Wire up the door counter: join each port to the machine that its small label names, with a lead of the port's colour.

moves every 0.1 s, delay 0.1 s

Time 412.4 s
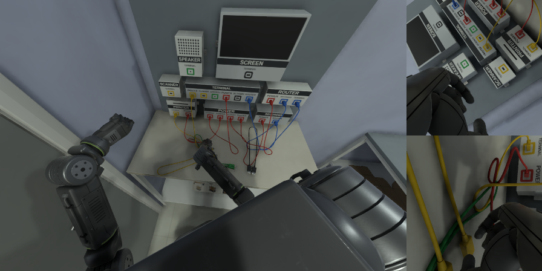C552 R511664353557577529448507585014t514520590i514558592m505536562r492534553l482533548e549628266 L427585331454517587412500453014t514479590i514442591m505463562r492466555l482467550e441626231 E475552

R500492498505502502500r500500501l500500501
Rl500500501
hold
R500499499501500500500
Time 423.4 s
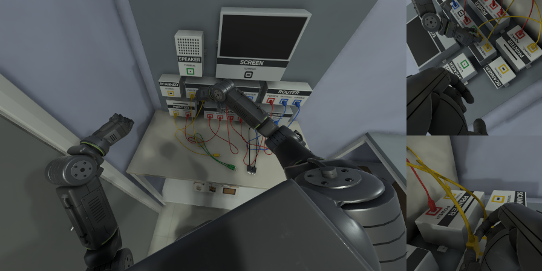C552 R500614398508573568401502511005t515527591i515552592m505538552r492536547l482535542e570596315 L427585330454517587412500453014t514479590i514442591m505463562r492466555l482467550e441626231 E475552

Rt500511494i503487492r500501499
Rl500500501
Rm500500501r500500501l500500501
hold
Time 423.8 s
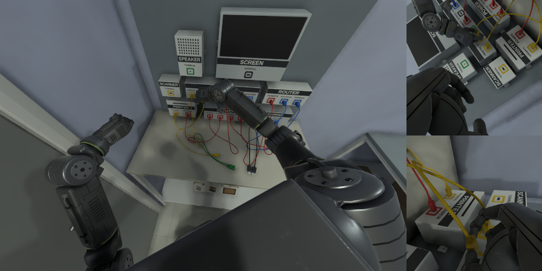C552 R500614398509573568401502511005t513527590i522551591m505538551r492537546l481535542e570596315 L427585330454517587412500453014t514479590i514442591m505463562r492466555l482467550e441626231 E475552

hold
hold
Rt505511494i495489493r500499500
hold
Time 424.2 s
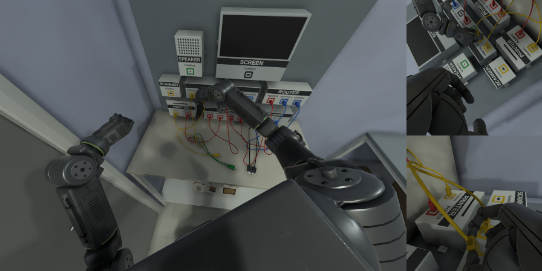C552 R500614398509573568401502511004t512527590i523550591m505538552r492537547l481535542e570596315 L427585330454517587412500453014t514479590i514442591m505463562r492466555l482467550e441626231 E475552

hold
hold
hold
hold
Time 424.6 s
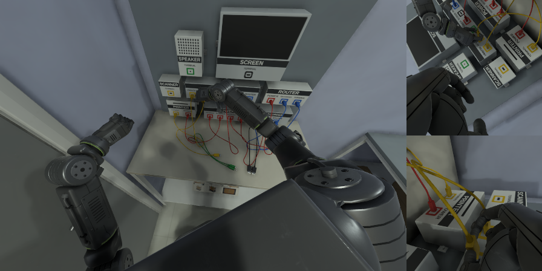C552 R500614398509573568401502511005t515526590i520551591m505538552r492536547l481535542e570596315 L427585330454517587412500453014t514479590i514442591m505463562r492466555l482467550e441626231 E475552

hold
hold
R499498500499502503500t503512495
R499498501497505507500
R499498502495507510500
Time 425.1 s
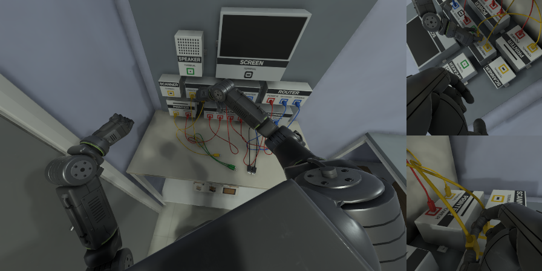C552 R500614398508574567401500512005t515526590i520551591m505538552r492536547l481535542e570596315 L427585330454517587412500453014t514479590i514442591m505463562r492466555l482467550e441626231 E475552

R500498502495508512500
R500498501496507510500t504512494i498487493
R500499500497505507500
R500499500499503504500
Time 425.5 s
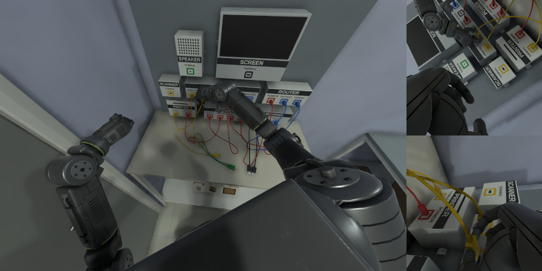C552 R500614399504578562403488521006t517526590i516551591m505538552r492536547l481535542e569598314 L427585330454517587412500453014t514479590i514442591m505463562r492466555l482467550e441626231 E475552

Ri502490494
hold
R500499498500500500500
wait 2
Rt499512494i502489494
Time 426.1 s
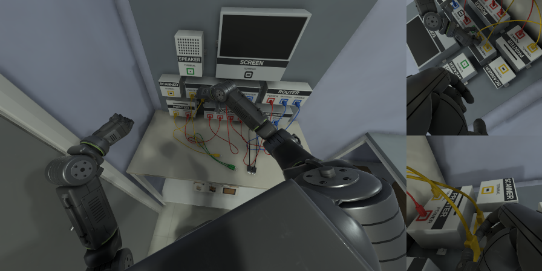C552 R500614399503579561404486523006t519526590i515551591m505538552r492536547l481535542e568598314 L427585330454517587412500453014t514479590i514442591m505463562r492466555l482467550e441626231 E475552

hold
hold
hold
hold
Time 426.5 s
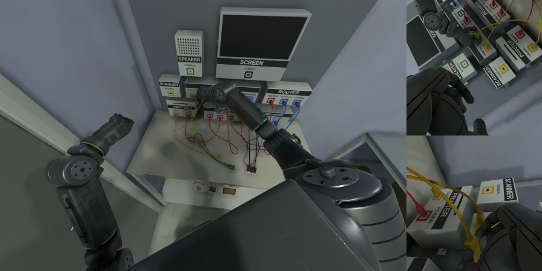C552 R500614399503579561404486523006t518526590i515551591m505538552r492536547l481535542e569598314 L427585330454517587412500453014t514479590i514442591m505463562r492466555l482467550e441626231 E475552

hold
R499499499499497497500
R499499499498494494500
R499498499496490491500
R499498498495488490500
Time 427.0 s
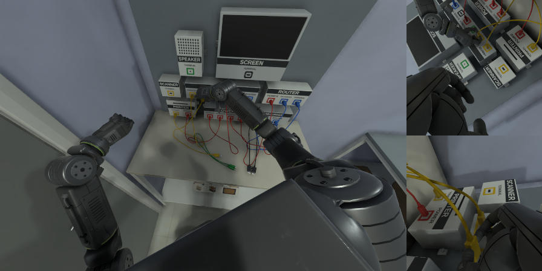C552 R500614399504579561403489520006t518526590i515551591m505538552r492536547l481535542e568597315 L427585330454517587412500453014t514479590i514442591m505463562r492466555l482467550e441626231 E475552

R499498498495488489500
R499499498496489490500t499512494
R499499498497491492500
R499499498498494495500
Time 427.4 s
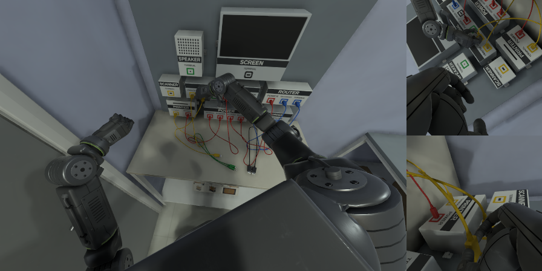C552 R500614399506582557400502507006t518526590i515551591m505538552r492536547l481535542e566592319 L427585330454517587412500453014t514479590i514442591m505463562r492466555l482467550e441626231 E475552

R499498498499497497500i502488493
hold
hold
hold
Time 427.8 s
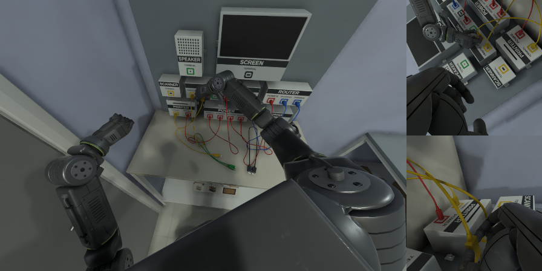C552 R500614399507583556400507501006t517526590i515551592m505538552r492536547l481535542e565591320 L427585330454517587412500453014t514479590i514442591m505463562r492466555l482467550e441626231 E475552

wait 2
R500500500501500500500
R500500501502500500500
R500500503
R500499503
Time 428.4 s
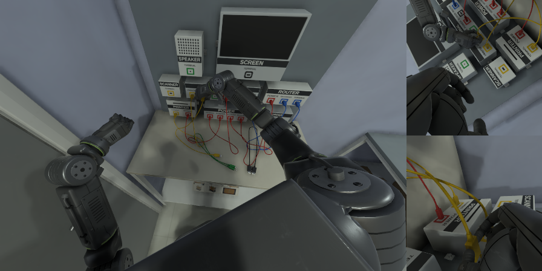C552 R500615399507582556400508501006t517526590i515551592m505538552r492536547l481535542e565591320 L427585330454517587412500453014t514479590i514442591m505463562r492466555l482467550e441626231 E475552

R500499503t499512494
R501499501
R502499500
R504499500t499514493i503487492
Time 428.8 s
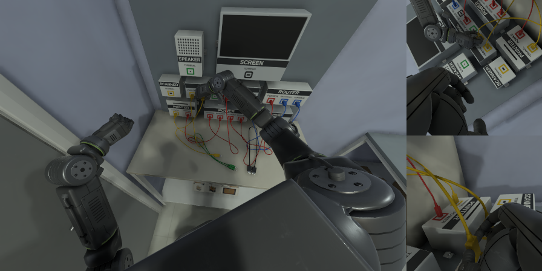C552 R500615401507582557400507501006t516526590i515551592m505538552r492536547l481535542e565590321 L427585330454517587412500453014t514479590i514442591m505463562r492466555l482467550e441626231 E475552

R505499500t499513493
R505499499t500515492i503486490
R505499499t501517491i504483489
R505500500t502520488i504481486
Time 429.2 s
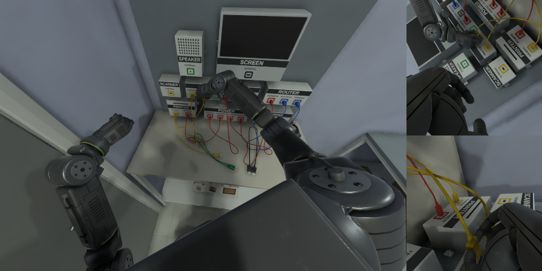C552 R501614401507582557400507501006t514526590i515551592m505538552r492536547l481535542e566590321 L427585330454517587412500453014t514479590i514442591m505463562r492466555l482467550e441626231 E475552

Rt503522486i504479484
R502499501t504524485i505477482
R499499502502501500500t505525483i505476480
R497499503505502501500
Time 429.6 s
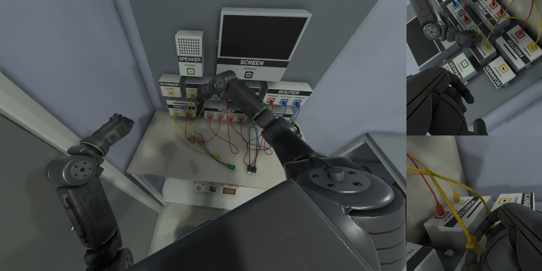C552 R502615401507582557400507501006t513526590i516551592m505538552r492536547l481535542e566590321 L427585330454517587412500453014t514479590i514442591m505463562r492466555l482467550e441626231 E475552

R497499503506502501500
R498500503506502501500
R499500502
hold
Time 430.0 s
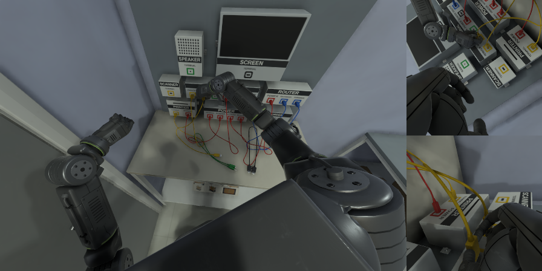C552 R501614402507578562400507503006t516526591i516551591m505538552r492536547l481535542e566592320 L427585331454517587412500453014t514479590i514442591m505463562r492466555l482467550e441626231 E475552

hold
R500500500
R500499499
hold
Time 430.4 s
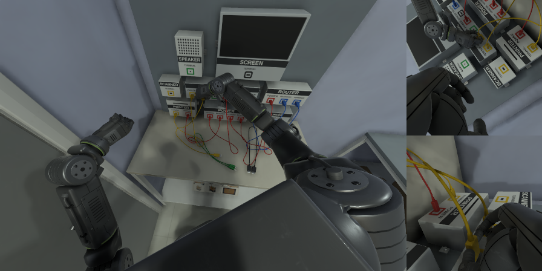C552 R500614402507577563400506504006t517526591i515551591m505538552r492536547l481535542e566592320 L427585331454517587412500453014t514479590i514442591m505463562r492466555l482467550e441626232 E475552

R500499500
R500499502
R500499503
R501499505
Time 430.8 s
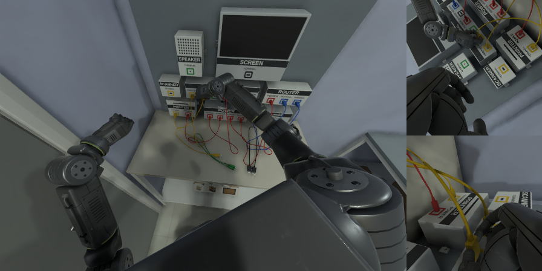C552 R500614402507578563400506504005t517526591i515551591m505538552r492536547l481535542e566592319 L427585331454517587412500453014t514479590i514442591m505463562r492466555l482467550e441626231 E475552

R501500506
R501500507
R501500507
R501500506
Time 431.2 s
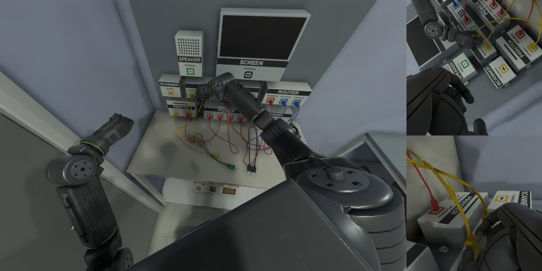C552 R500614403507578563400506504005t518526591i515551591m505538552r492536547l481535542e565592321 L427585331454517587412500453014t514479590i514442591m505463562r492466555l482467550e441626232 E475552

hold
Rt498525482i505477481
hold
hold
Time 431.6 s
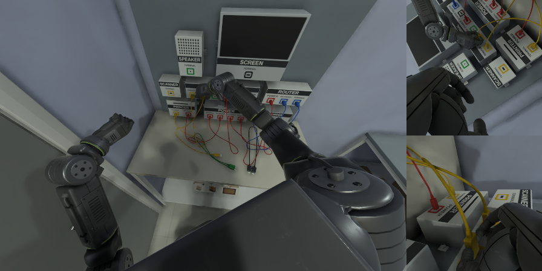C552 R500614404507578563400506504005t518526591i515551591m505538552r492536547l481535542e565591321 L427585331454517587412500453014t514479590i514442591m505463562r492466555l482467550e441626232 E475552

R501500501t498514492i502486492
R500499500t501500500i500499500
Rt500499500i499501500
R499500499499500500500t500498500i498502500
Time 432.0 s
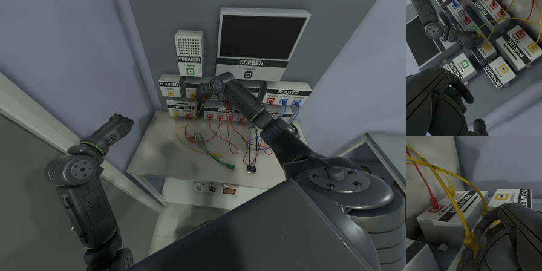C552 R500614404507577563400506504006t518526591i517551591m505538552r492536547l481535542e565591321 L427585331454517587412500453014t514479590i514442591m505463562r492466555l482467550e441626232 E475552

R499501493495502502500t499498500i499502500
R499501487490505504500t499497500i499503500
R499502483487506506500t500497500
R499501484487506506500t499498500m500499503r500499502l500499502
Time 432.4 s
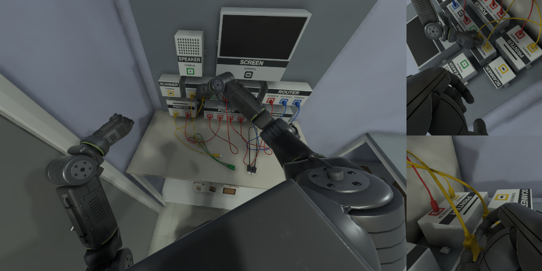C552 R500615402507581559400504506010t518523591i515554591m505538552r492536547l481535542e565592320 L427585330454518587412500453014t514479590i514442591m505463562r492466555l482467550e441626231 E475552

R499500489491504504500t498500500i500501500m500498506r500499503l500499503
R499499494t497501500i500501500m500498506r500497504l501498505
Rm500499506r500499505l501499502
Rm500500504l501498503
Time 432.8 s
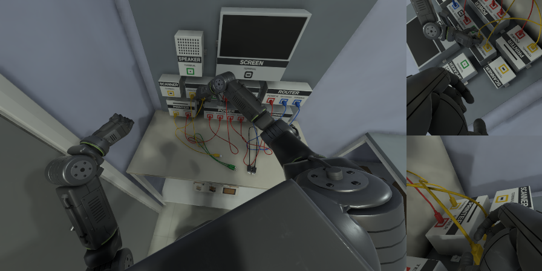C552 R500616398505587548401500511011t516522591i515556591m505536557r492534550l481534545e565592319 L427585330454517587412500453014t514479590i514442591m505463562r492466555l482467550e441626231 E475552

Rt499500500m500501503l501499502
Rr500500502
Rl500500501
Rr500500502l500500501
R500498498l500500501
hold
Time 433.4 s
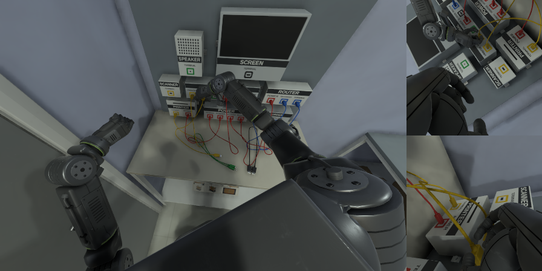C552 R500615397505588548401500511011t515522591i515556591m505537562r492534555l482532549e565592319 L427585330454517587412500453014t514479590i514442591m505463562r492466555l482467550e441626231 E475552

hold
hold
Rt500503500i500497500
Rt500505500i501495500
hold
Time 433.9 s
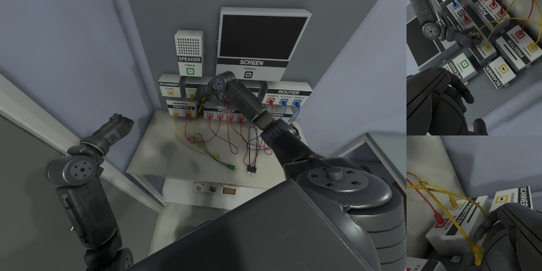C552 R500615397505588548401500511009t515523591i515555592m505537562r492534556l482532550e566592319 L427585330454517587412500453014t514479590i514442591m505463562r492466555l482467550e441626231 E475552

Rt500503500i501495500
Ri500495500
Rt500502500i500495500
Ri500495500
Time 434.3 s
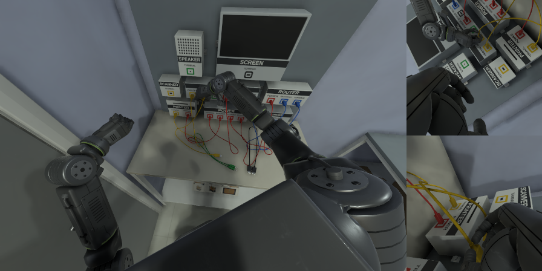C552 R500615397505588548401500511002t515527591i515549592m505537562r492534556l482532550e566592319 L427585330454517587412500453014t514479590i514442591m505463562r492466555l482467550e441626231 E475552

Rt500503500i501495500
Rt500504500i500499500
Rt500502500i500501500
Rt500502498i500497498
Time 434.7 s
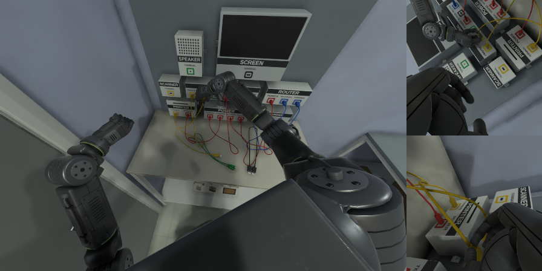C552 R500615397505588548401500511000t515530591i516546592m505537562r492534556l482532550e566592319 L427585330454517587412500453014t514479590i514442591m505463562r492466555l482467550e441626231 E475552

Rt500503497i501493496m500500498r500500498l500501499
Rt501505496i502491495m500500497l501500498
Rt501507497r500500497
Rt500506497i501494497m500500497l501500498
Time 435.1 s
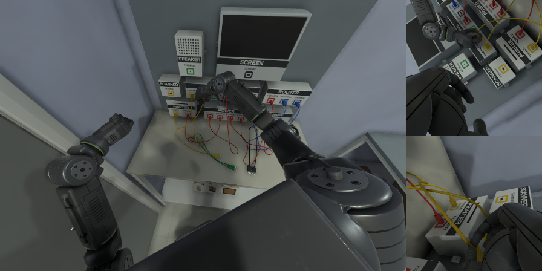C552 R500615397506588548401500511000t515529590i517544592m505537560r492534554l483533548e566592319 L427585330454517587412500453014t514479590i514442591m505463562r492466555l482467550e441626231 E475552

R500498498t500504498i499496498r500500498l500500498
Rt500503499i499497499m500500497r500500498l500500498
R501498500r500500498l500501499
R501498502i500496498l500501499
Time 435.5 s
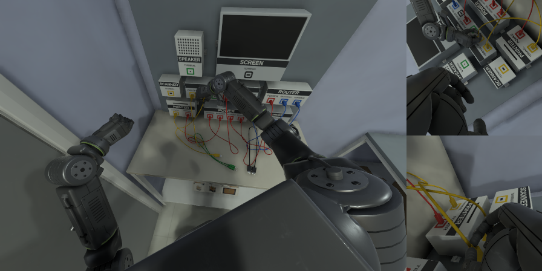C552 R500615397505588548401500511000t515529590i516544592m505537557r492534551l483533546e566592319 L427585330454517587412500453014t514479590i514442591m505463562r492466555l482467550e441626231 E475552

R501499504t500504499r499501499
R501499505t500505498
R503500507t500506498i501495497m500500499r500501499l500501499
R504500508t500507497i501494497m500501498r500501498
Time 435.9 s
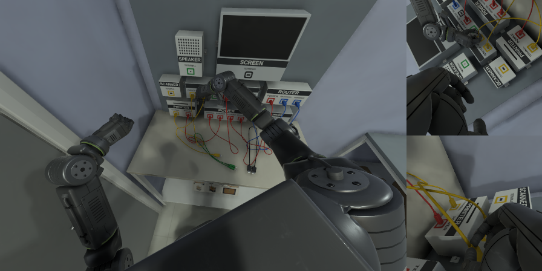C552 R500615399505588548401500511000t515529591i516544592m505537556r491534550l482534545e565592321 L427585331454517587412500453014t514479590i514442591m505463562r492466555l482467550e441626232 E475552

R504501508l500501498
Rt500508496i501493496m500501498r500501498
hold
Rr500501499
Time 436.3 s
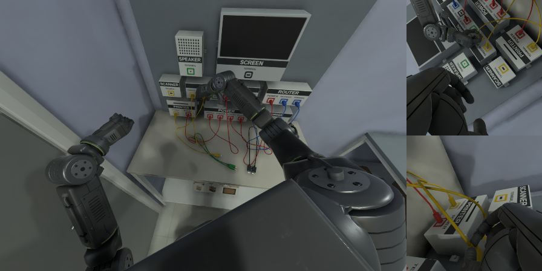C552 R500615400505588548401500511000t516529590i517544592m505538553r492536548l482535543e565591321 L427585331454517587412500453014t514479590i514442591m505463562r492466555l482467550e441626232 E475552

hold
hold
R503500504
R502500505
R502500506
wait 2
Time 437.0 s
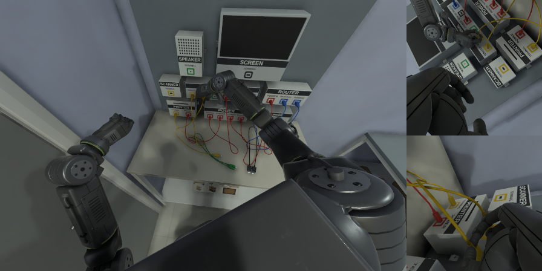C552 R500615400505588548401500511000t516529590i517545592m506538553r492536547l482535543e564591322 L427585331454517587412500453014t514479590i514442591m505463562r492466555l482467550e441626232 E475552

hold
R503501506
R503501507
hold
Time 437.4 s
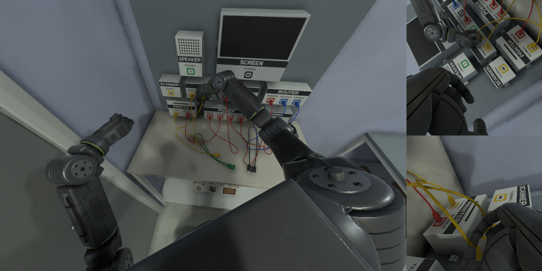C552 R500615400506588548401500511000t517529590i517545592m506538553r492536547l482535543e564591322 L427585331454517587412500453014t514479590i514442591m505463562r492466555l482467550e441626232 E475552

hold
hold
R502500503
R501499499
R500499497
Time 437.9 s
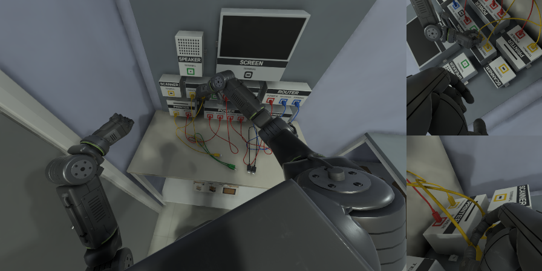C552 R500615400506587548401500511000t517529590i517545592m506538553r492536547l482535543e564591322 L427585331454517587412500453014t514479590i514442591m505463562r492466555l482467550e441626232 E475552

hold
hold
hold
Rt499506498r500500499
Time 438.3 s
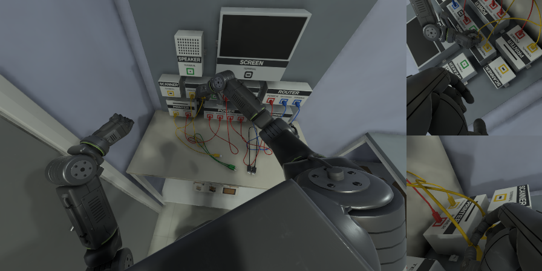C552 R500615399506587548401500511000t516530590i517545592m506538553r492536547l482535543e564591320 L427585330454518587412500453014t514479590i514442591m505463562r492466555l482467550e441626231 E475552

Rt499504499i500495498
R500499498i499496498m500499501r500499501l500500501
Ri500496498m500499502
Rt499501499i499500499m500499503r500499503
Rt499495500i499508499m500499506r500499503l501498504
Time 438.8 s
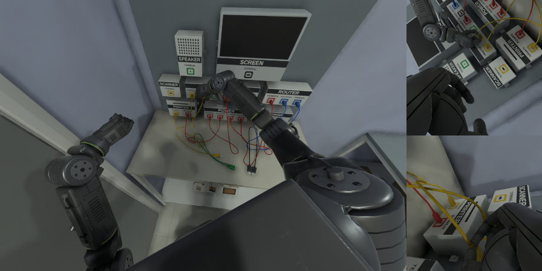C552 R500615399506587548401500511000t515529591i516545592m506537554r492535548l482535544e565592320 L427585330454517587412500453014t514479590i514442591m505463562r492466555l482467550e441626231 E475552

Rt499491501i498513499m500500505r500499506l501498505
Rt499491502i498512500m500500503
Rt499492501i499507500m500500502l500500503
Rt500497499m500500503r500500502
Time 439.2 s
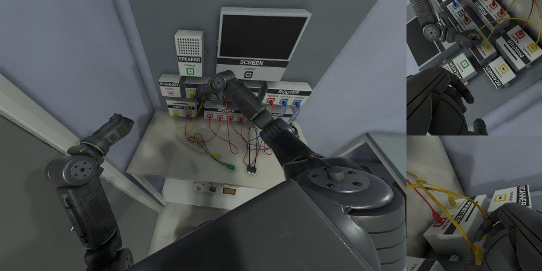C552 R500615399506587548401500511011t514522591i514556592m506537559r492534554l482533548e565592320 L427585330454517587412500453014t514479590i514442591m505463562r492466555l482467550e441626231 E475552

Rt500500499l500500501
hold
hold
R500497497
R499490493
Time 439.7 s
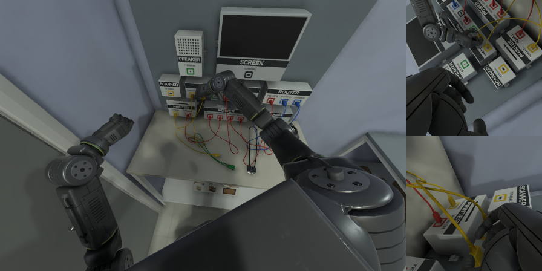C552 R500615399505588548401500511014t514520591i514558592m506537562r492534555l482533550e565592320 L427585330454517587412500453014t514479590i514442591m505463562r492466555l482467550e441626231 E475552

R499482486
R497477473
R497477461501499500500
R502487449505498500500
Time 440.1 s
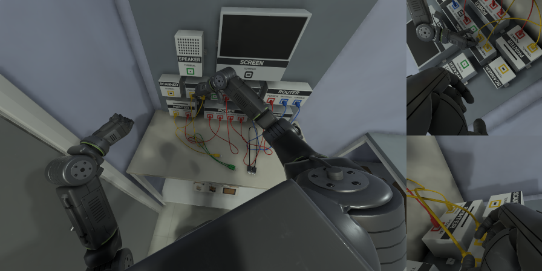C552 R499609393506587548401500511014t514520591i514558592m506537562r492534555l482533550e567591319 L427585330454517587412500453014t514479590i514442591m505463562r492466555l482467550e441626231 E475552

R508499441510497499500
R515513438515496499500
R519522438516496499500
R520529440514499500500e545513451
